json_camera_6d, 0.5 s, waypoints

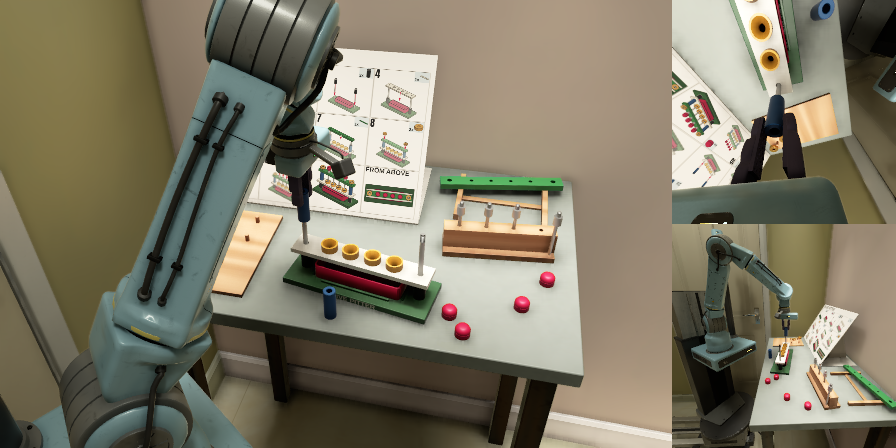R -57 -43 985, 4 79 61, -43 57 -70, 19. Base. Camera 736, -3 -79 -62
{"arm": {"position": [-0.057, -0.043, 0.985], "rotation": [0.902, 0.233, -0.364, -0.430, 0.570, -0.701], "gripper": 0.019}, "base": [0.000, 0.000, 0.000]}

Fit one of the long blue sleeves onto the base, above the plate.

{"arm": {"position": [-0.056, -0.005, 1.015], "rotation": [0.902, 0.239, -0.358, -0.429, 0.568, -0.702], "gripper": 0.029}, "base": [0.000, 0.000, 0.001]}
